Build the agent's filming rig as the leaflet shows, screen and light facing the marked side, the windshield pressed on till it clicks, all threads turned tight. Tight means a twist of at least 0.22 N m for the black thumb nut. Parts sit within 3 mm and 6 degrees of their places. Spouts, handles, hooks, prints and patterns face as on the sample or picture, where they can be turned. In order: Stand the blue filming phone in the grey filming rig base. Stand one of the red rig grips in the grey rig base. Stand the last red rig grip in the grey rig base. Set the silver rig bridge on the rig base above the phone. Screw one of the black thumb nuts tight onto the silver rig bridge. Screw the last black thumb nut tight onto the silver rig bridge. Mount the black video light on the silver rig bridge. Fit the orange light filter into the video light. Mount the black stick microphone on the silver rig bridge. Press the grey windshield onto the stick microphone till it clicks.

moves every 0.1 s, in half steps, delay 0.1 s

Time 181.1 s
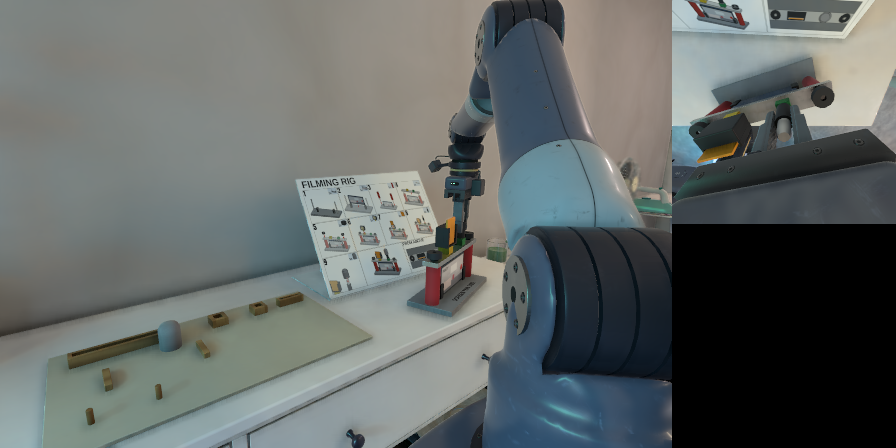C512 R574551465499600501560500580022e562467385

hold
hold
hold
R500498500
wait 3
R500500500500500500515
hold
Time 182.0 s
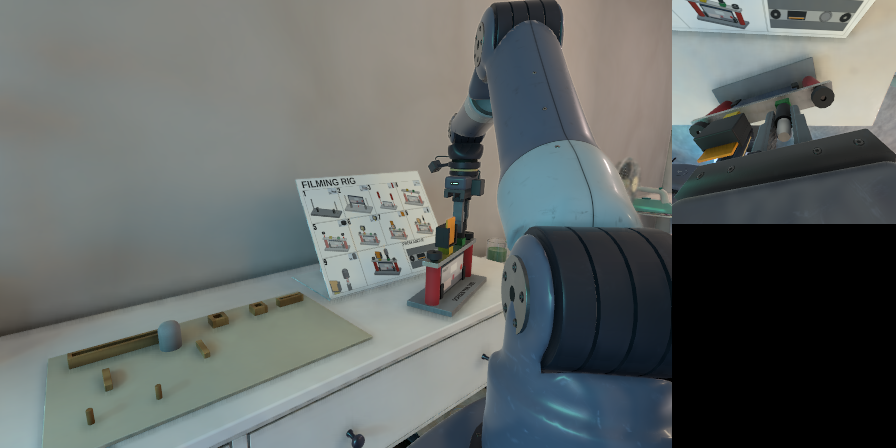C512 R574551465499600500560500580022e562467385

hold
R500498497
hold
hold
R500484497
R499466496
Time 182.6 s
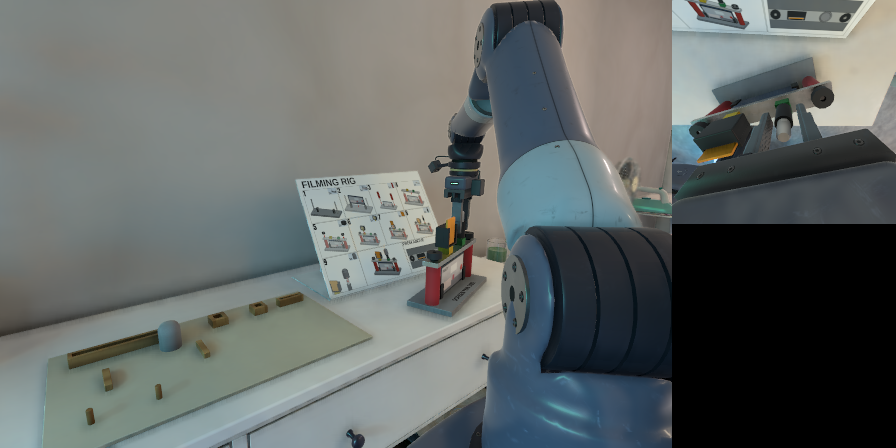C512 R574551465499600500560500580037e562466385

R500450497
R499444496500500500517
R495442494500502500500
R482446489
R451464477500502500500
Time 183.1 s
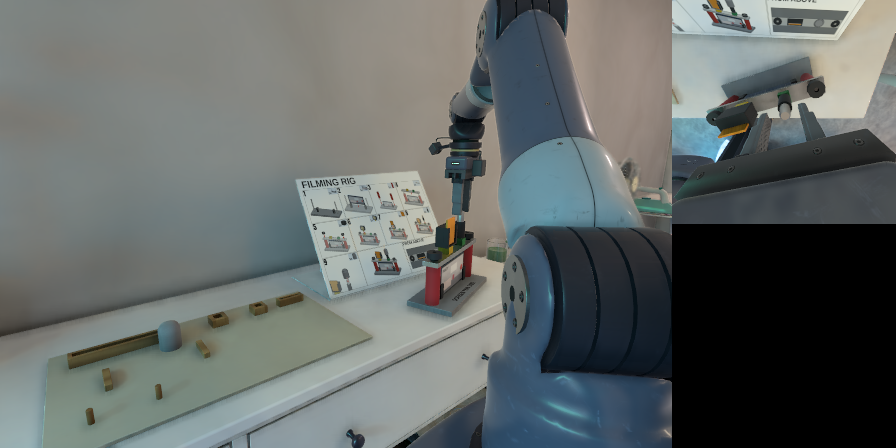C512 R573539465499600500561500580047e561464382

R422486463500502500500
R407504455500504500500
R403512454500504500500
R404518455500504500500
R404520455499504501500
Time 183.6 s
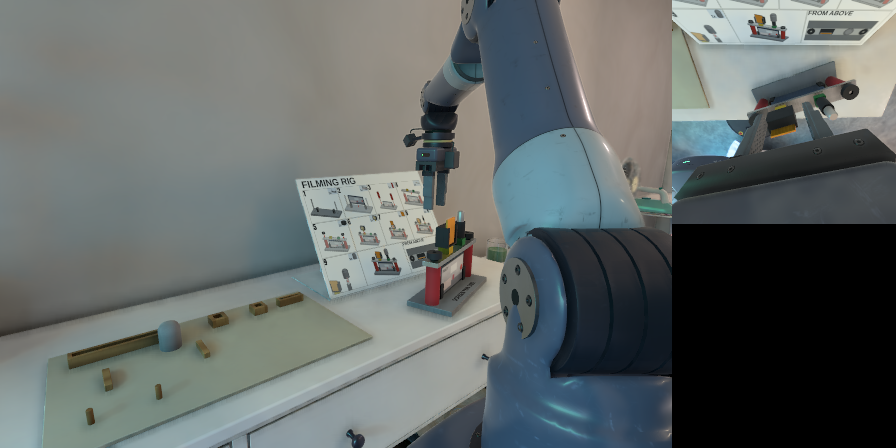C512 R553536456500600501563500578054e553456373

R406522454499506501500
R406522454
R404522455500504500500
R404522455500506500500
R406522454499506501500
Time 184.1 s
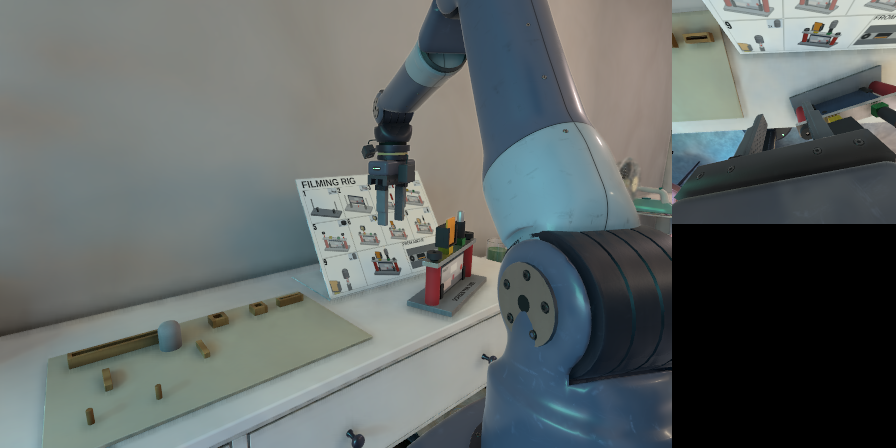C512 R527542444500600500566500575054e543452366

R407522455500506503500
R406522457501506501500
R404524455500506500500
R407524455499504501500
R406524454499504501500
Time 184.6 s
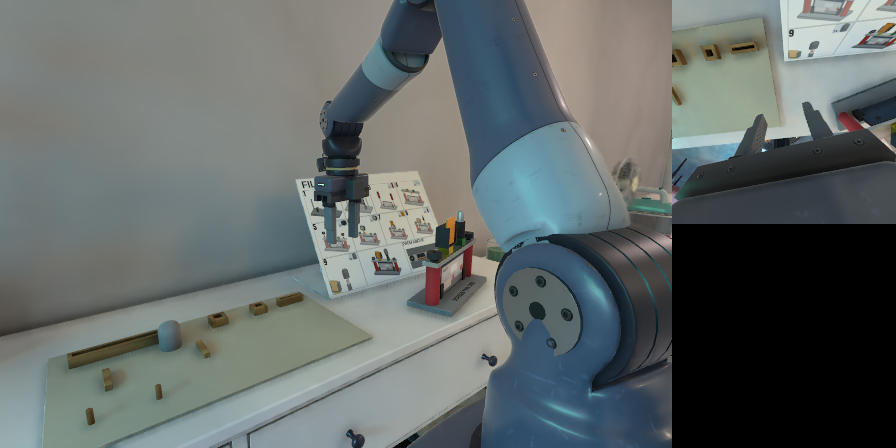C512 R501548432500600501570499571054e533451363

R407520455499506501500
R406520457500506500500
R406522457501506501500
R407522455500504503500
R407522455499504501500
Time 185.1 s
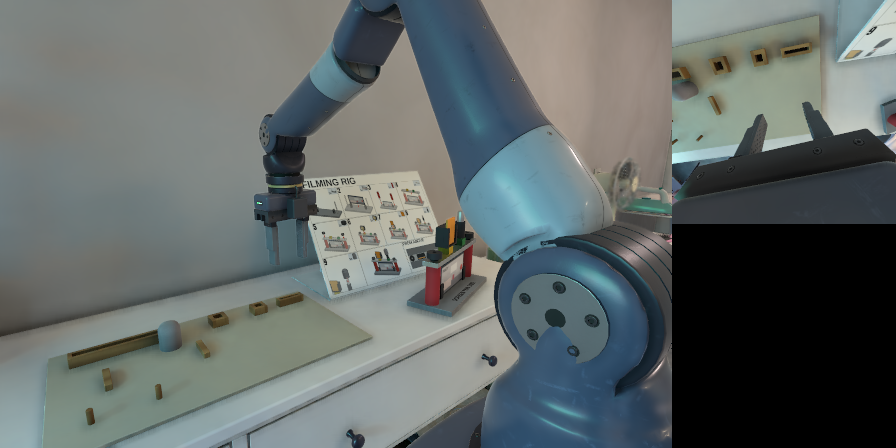C512 R473555419500600500574499567054e518456361

R406522457500506500500
R406524454500506500500
R408524454499504501500
R407526455500504503500
R410528458500504503500
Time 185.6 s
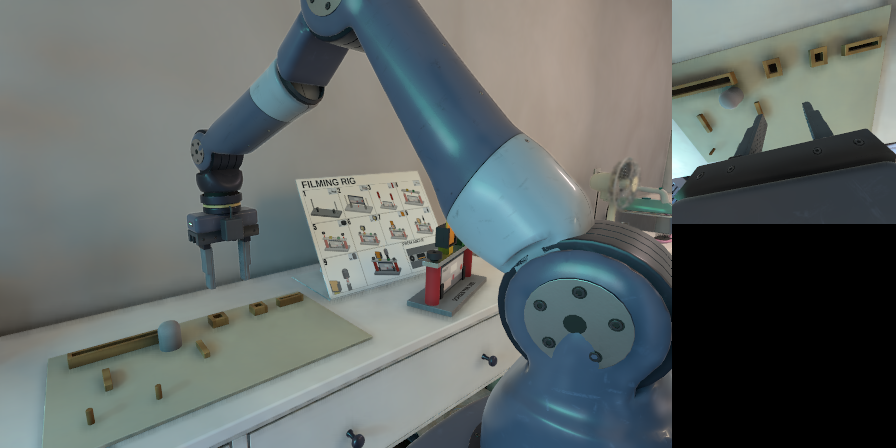C512 R447562407501600500577500564054e503464359

R418528461
R432528468500502500500
R456526478
R478522488
R493510495500502503500
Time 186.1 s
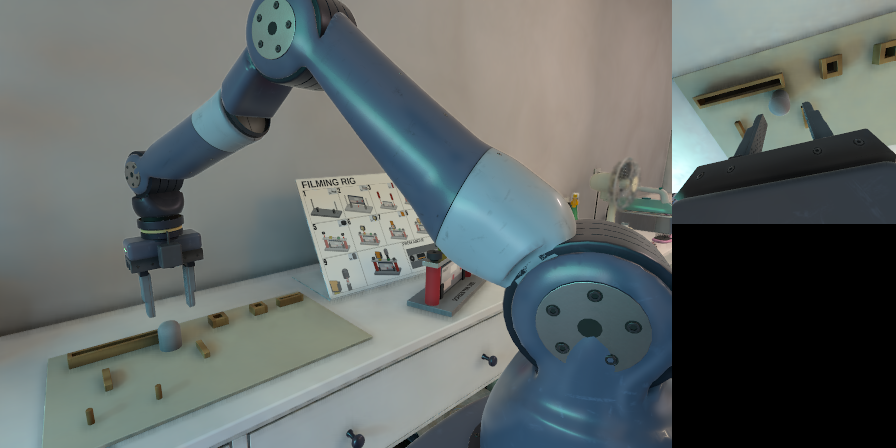C512 R429569399501600500579499562054e493472358

R500500497
hold
hold
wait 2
R504498502
R507498502
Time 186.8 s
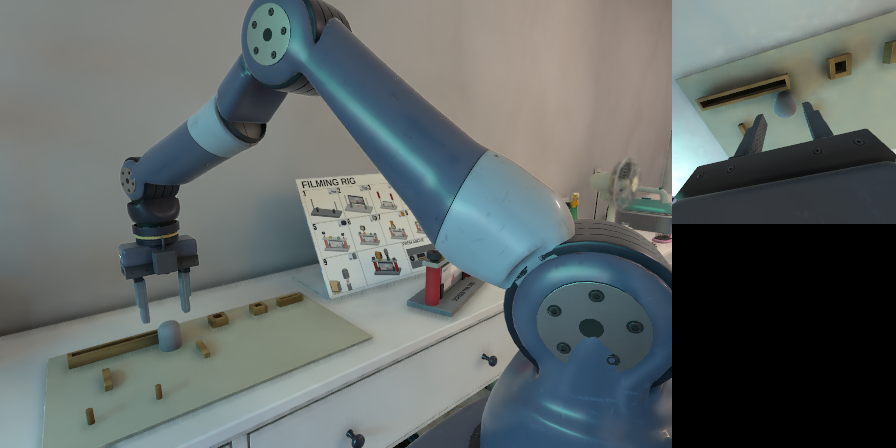C512 R428571398500600500579500561054e492473358

hold
hold
hold
R501514499
R503532497500498500500
R503544497
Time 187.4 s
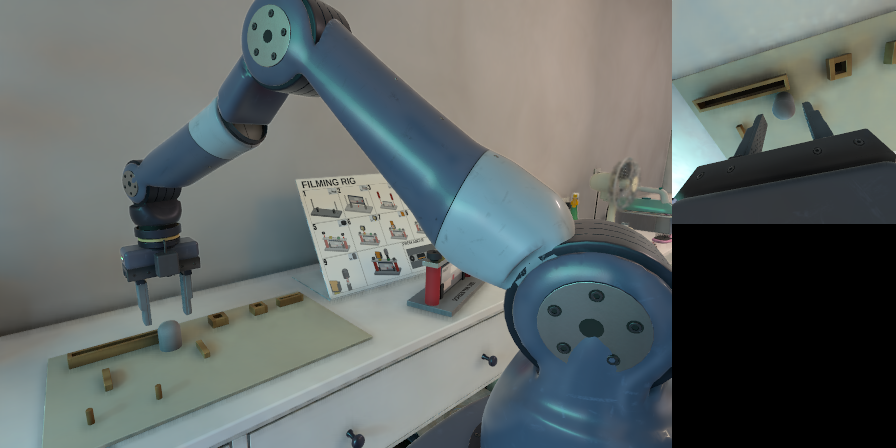C512 R428573398500600500579500561054e492473358

R501544499
R503536500
R504524499
R504510499
hold
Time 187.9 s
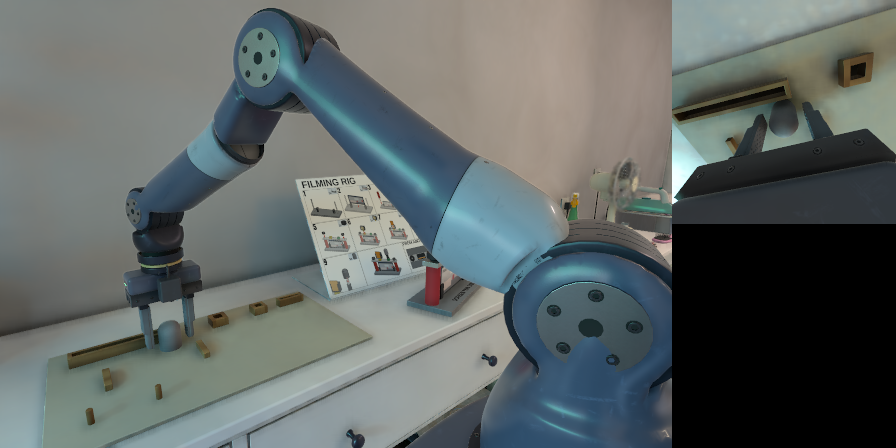C512 R428583398500600500579500562054e489478360

hold
R503498500500500500471
hold
hold
hold
hold
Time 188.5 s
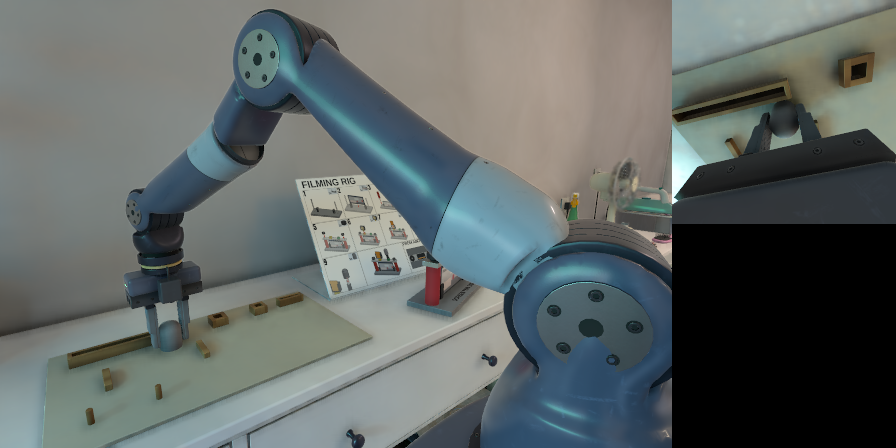C512 R428583398500600500579500562035e489478360

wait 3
R501480499
R506462500
R528448510501498501500
R554444523
R576446536500498500500
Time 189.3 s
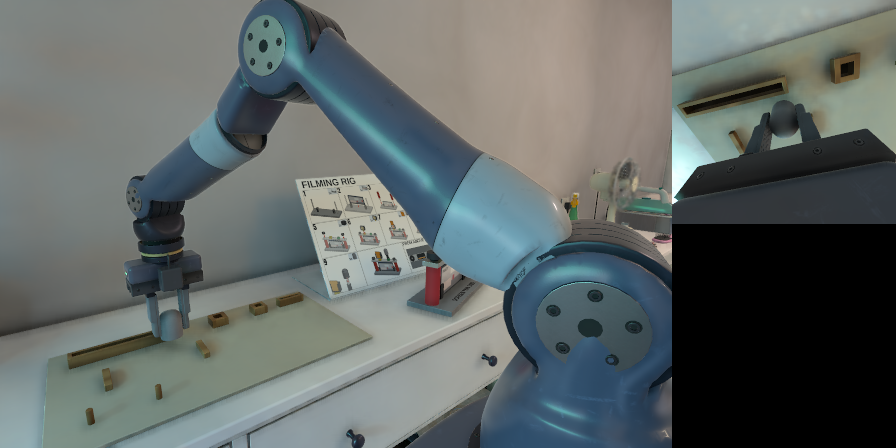C512 R430577399500600500578500562035e492474359

R589456540499496499500
R597462544499496499500
R601464545500496500500
R601468545500494500500
R600470544501494499500
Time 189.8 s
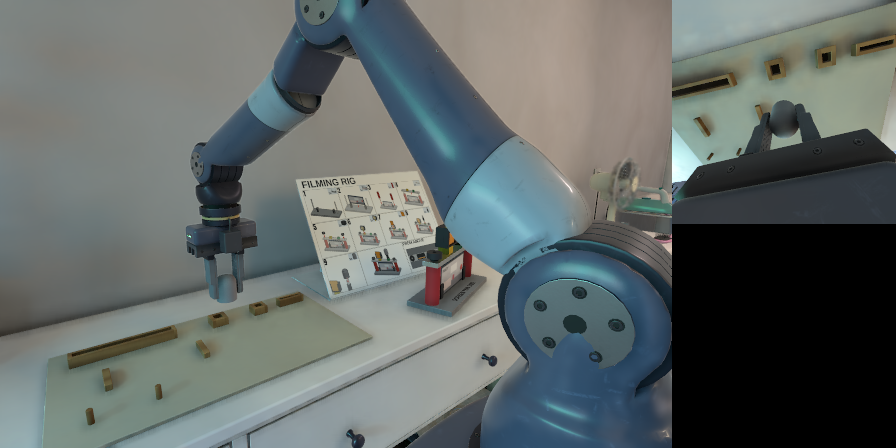C512 R454565410500600500576501565035e508462361

R601470545501496499500
R601470545500496500500
R600470544499494499500
R600470544500494497500
R599470545501494499500
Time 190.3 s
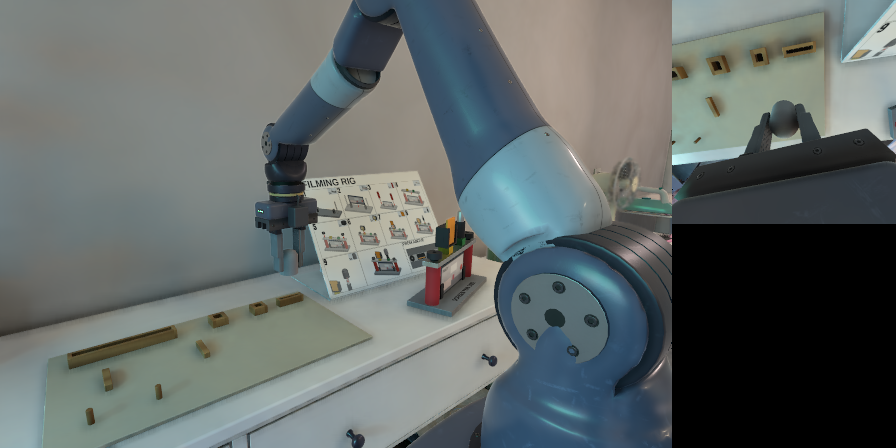C512 R481557422499600499573501569035e523455363

R599472545500494500500
R601472545500494500500
R600472544
R599470545501496499500
R599470545501494499500
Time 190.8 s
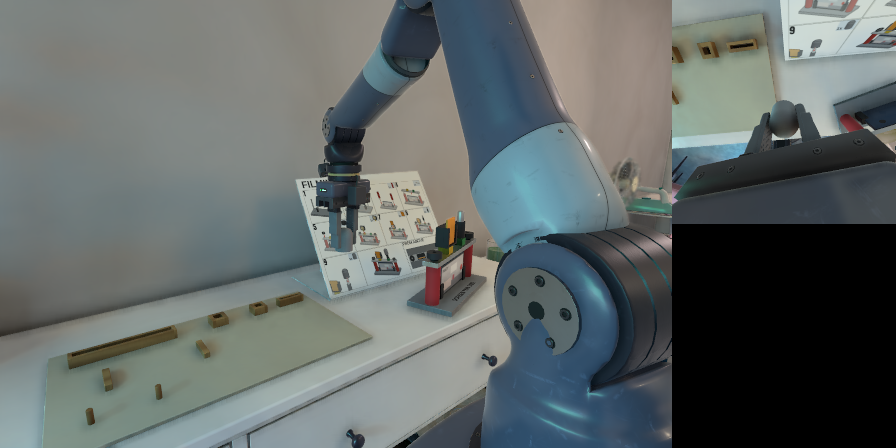C512 R510549435499600499569501572035e537452365

R599470545500494497500
R600470544499494499500
R600472544500494500500
R600472544
R600472544501496499500
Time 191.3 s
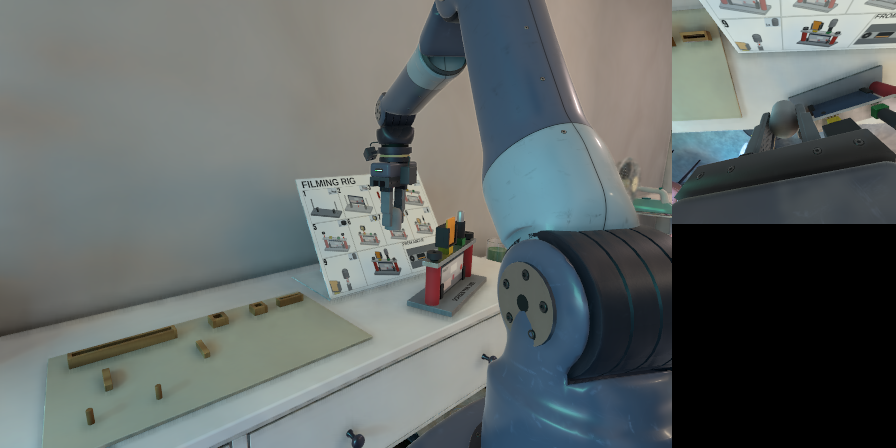C512 R534542447499600499565501576035e545453369

R600472544501494499500
R597474544
R597476544499496499500
R592482541499496499500
R579490536
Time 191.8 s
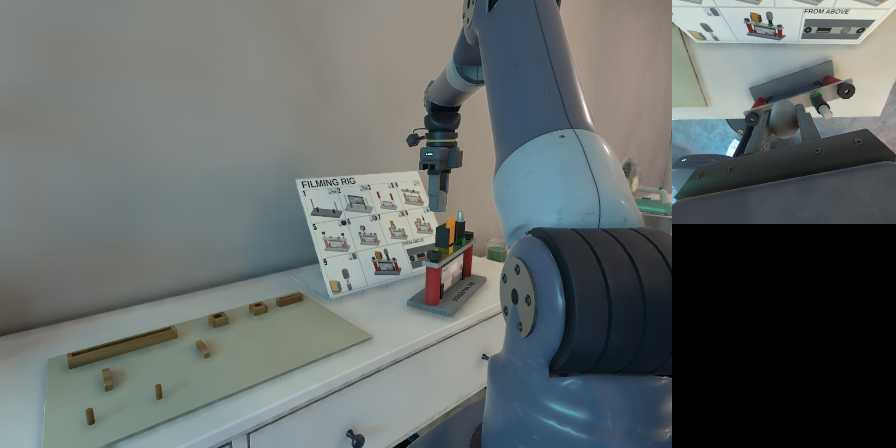C512 R561534459500600499562501579035e556458377

R557500524501498499500
R535508514
R515506505
hold
hold
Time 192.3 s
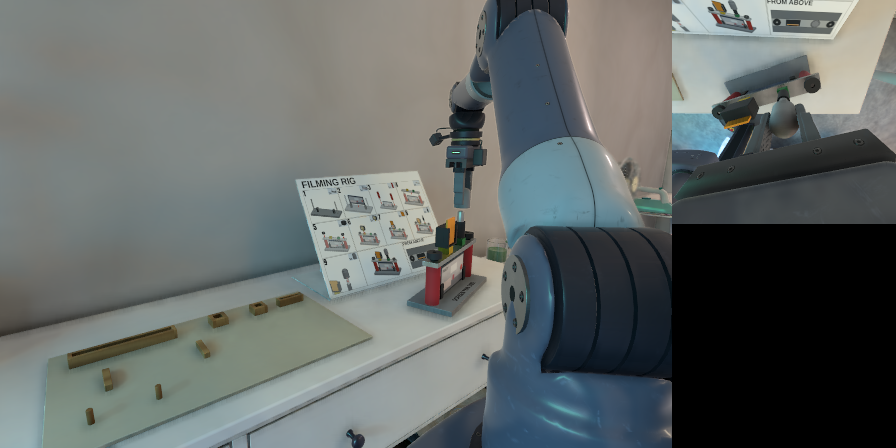C512 R574535465500600499560501580035e562464383

hold
hold
R499498499
R497498497
R496498496
hold
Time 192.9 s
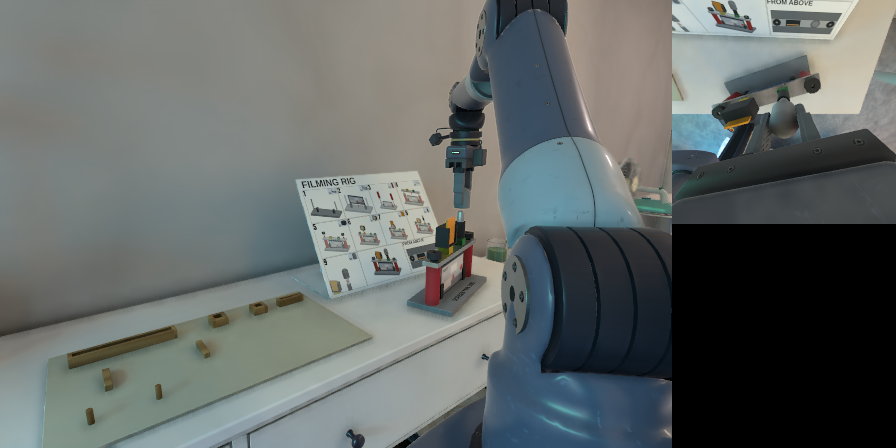C512 R574535465500600499560500580035e561464382

hold
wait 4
R500502500
R500506500501500501500
R500510500
R500508497
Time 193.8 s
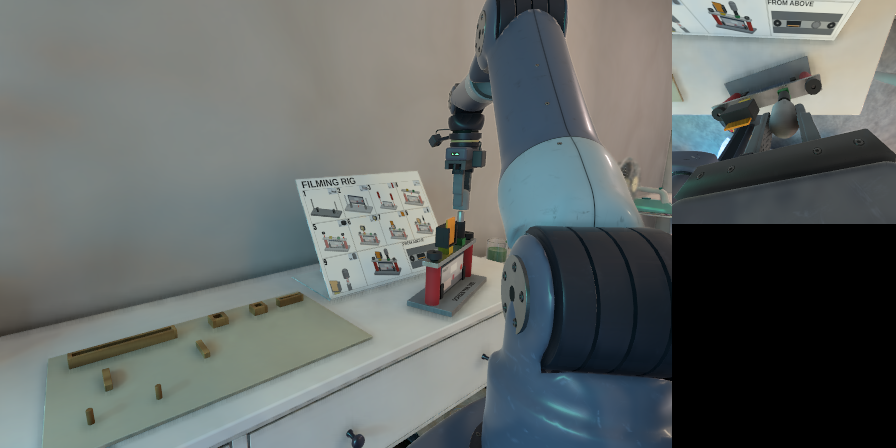C512 R574536465500600500560500580035e562464383

R500510497
R500510497
R501510499
R500508500
R499508499
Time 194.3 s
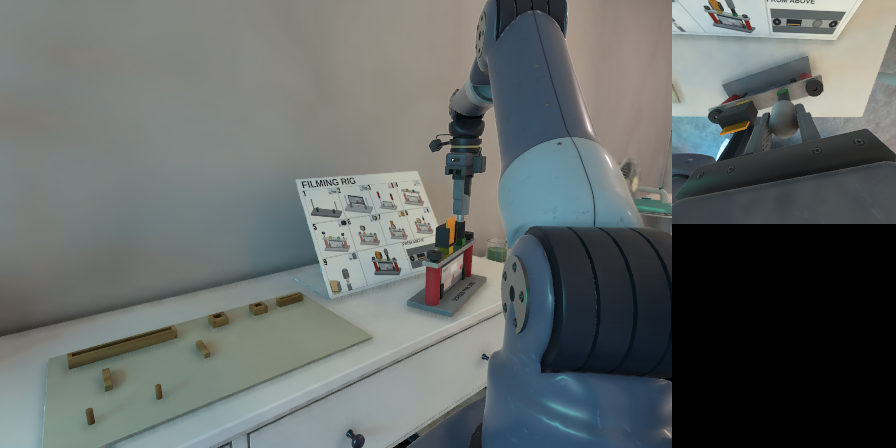C512 R574539465500600500560500580035e562464383

R499510496
R500510497
R501508499
R500510500
R500510497
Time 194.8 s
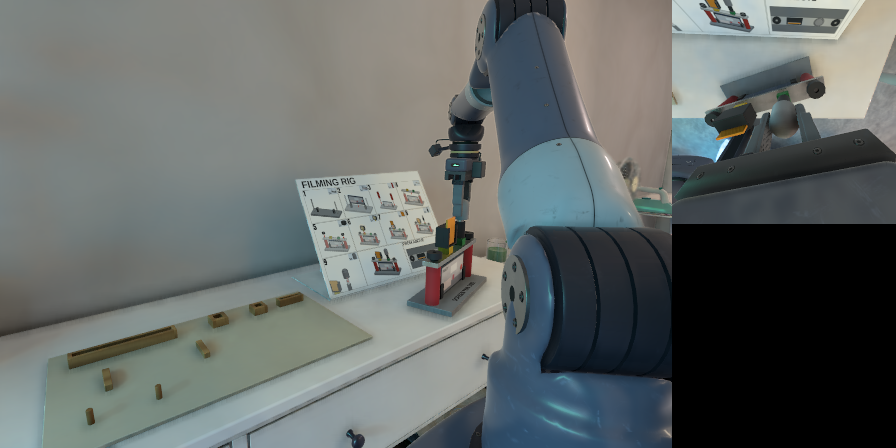C512 R574542465500600500560500580035e562465384

R500510497
R500508497
R500512497
R499518499
R499520499
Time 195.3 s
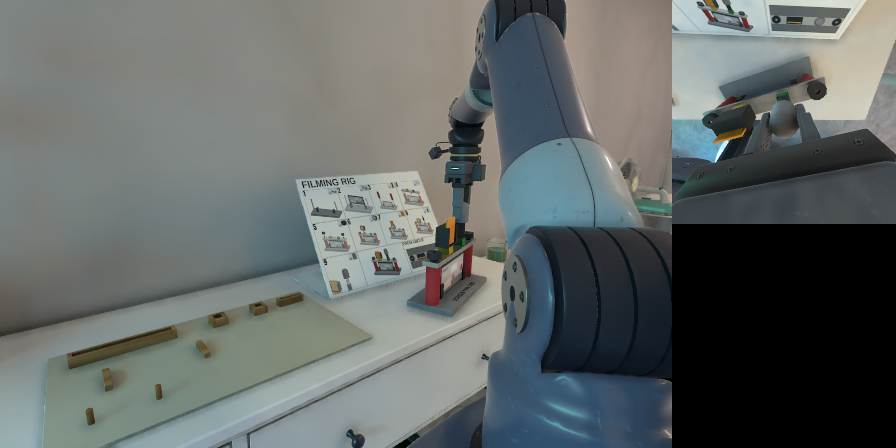C512 R574543465500600500560500580035e562465384

R499526499
R499530499
R499534499
R499540499
R499544499
R500502503500500500500
R501502501499500501500
